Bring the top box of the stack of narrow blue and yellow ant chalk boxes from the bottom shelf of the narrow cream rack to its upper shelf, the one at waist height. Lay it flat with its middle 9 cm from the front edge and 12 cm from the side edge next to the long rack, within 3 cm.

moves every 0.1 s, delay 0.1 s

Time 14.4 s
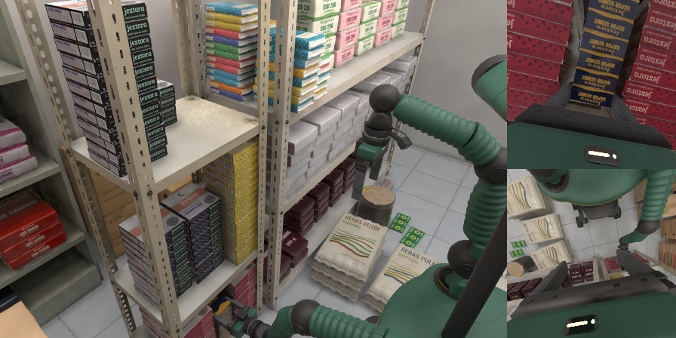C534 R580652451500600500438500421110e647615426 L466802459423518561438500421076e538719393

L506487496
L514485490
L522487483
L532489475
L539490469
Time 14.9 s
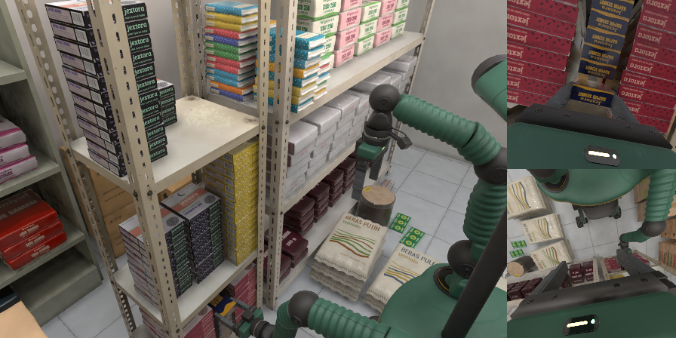C534 R580652451500600500438500421110e647615426 L473797454423518561438500421076e536710394

L541486466
L540479467
L535468472
L529458477
L520450484e496460495
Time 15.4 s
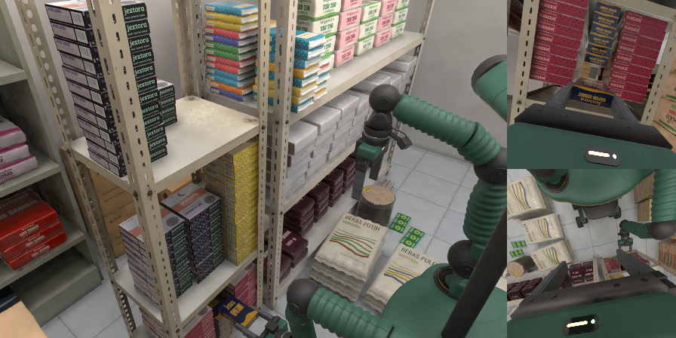C534 R580652451500600500438500421110e647615426 L495784437423518561438500422075e534694395

L512445490e498453493
L506442495
L502441499
L501441501
L502441503
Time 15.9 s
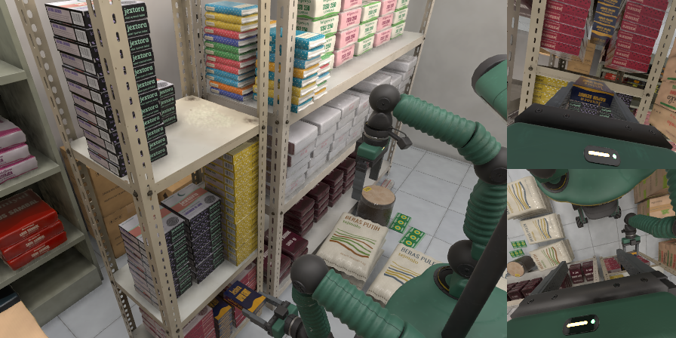C534 R580652451500600500438500421110e647615426 L499758434423518561438500421075e535672391

L504441504
L505442506
L506442507
L506442508
L506442508
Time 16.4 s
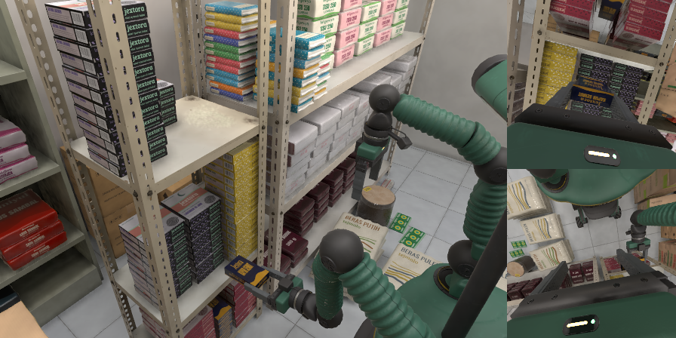C534 R580652451500600500438500421110e647615426 L501728437423518561438500421075e548642381

L506442508
L507442507
L507442507
L507442508
L506442508501500501500
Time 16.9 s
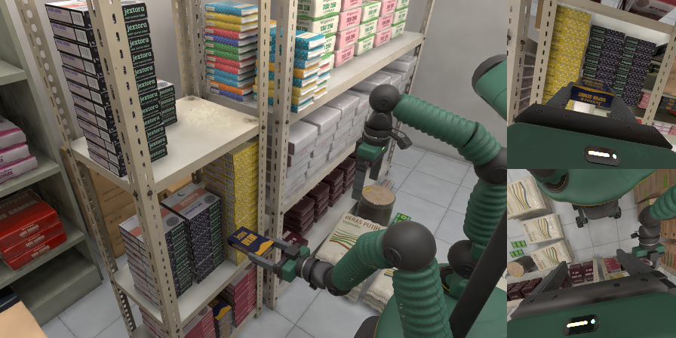C534 R580652451500600500438500421110e647615426 L504698441423518561438500421075e573620365

L506442508
L506442507
L506442507
L507442507
L507442507500500501500
